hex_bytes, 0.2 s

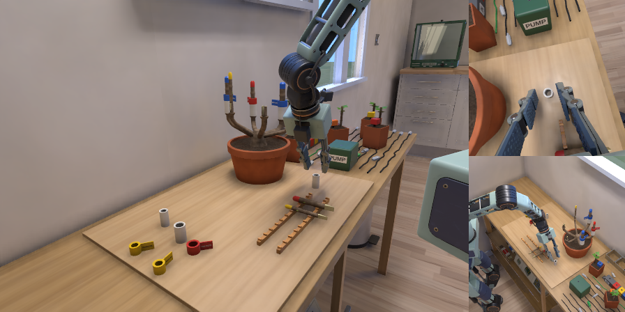R 207 290 743, 27 87 40, 83 0 -55, 37. Camera 376, -1 33 94, 100 4 0

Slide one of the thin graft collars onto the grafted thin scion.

7C8800867800800800BB2
